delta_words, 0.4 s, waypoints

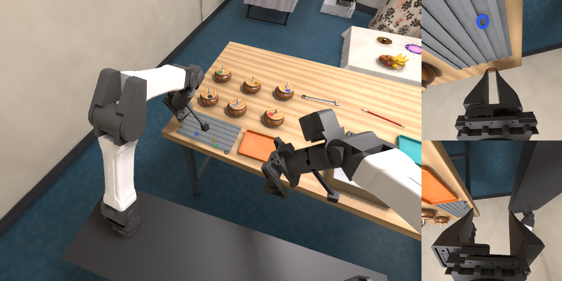R 168 514 212, -61 77 18, -49 -19 -85, 75. L -121 606 518, -39 87 31, -64 -1 -77, 15. Camera 1495, 0 83 56, 100 0 0

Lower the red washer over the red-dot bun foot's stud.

R right 0 L right 81 up 29 away 25 tipaway 3 cw 22 tipright 3 close 1
